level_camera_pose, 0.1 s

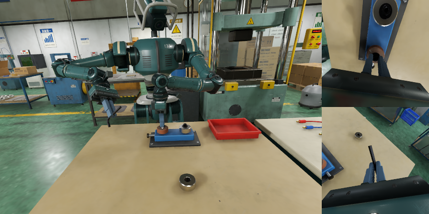R -203 228 568, 40 65 -65, -55 -40 -73, 7. L -12 339 696, 0 100 0, -6 0 -100, 16. Base. Camera 434, -2 34 94, 100 5 0
R449557392540565435445460427007 L497585424500600500494500400016 B500500500

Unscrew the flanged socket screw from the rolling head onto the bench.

R449557392540565435445460427000 L497585424500600500494500400030
